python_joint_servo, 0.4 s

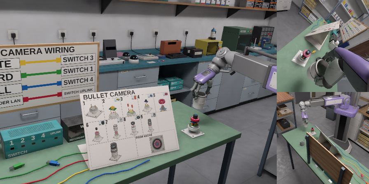R joints 37 92 177 36 -90 -95, 639 -305 168, 7 -6 -100, 55 84 -2, 49, tips 16 14 122, 24 78 123, 6 78 123, -8 29 64, -17 31 56. Torso joints 694. Base. Camera 300 890 604, 47 -81 -35, -85 -53 8
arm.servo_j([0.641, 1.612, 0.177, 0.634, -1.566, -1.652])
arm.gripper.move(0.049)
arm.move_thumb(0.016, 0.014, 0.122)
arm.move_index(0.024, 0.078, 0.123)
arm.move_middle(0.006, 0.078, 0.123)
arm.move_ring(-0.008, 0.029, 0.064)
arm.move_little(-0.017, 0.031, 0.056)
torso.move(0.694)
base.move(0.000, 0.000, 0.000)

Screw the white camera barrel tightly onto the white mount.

arm.servo_j([0.554, 1.628, 0.187, 0.577, -1.871, -1.950])
arm.gripper.move(0.034)
arm.move_thumb(0.016, 0.033, 0.118)
arm.move_index(0.023, 0.067, 0.122)
arm.move_middle(0.006, 0.068, 0.121)
arm.move_ring(-0.008, 0.029, 0.063)
arm.move_little(-0.016, 0.031, 0.057)
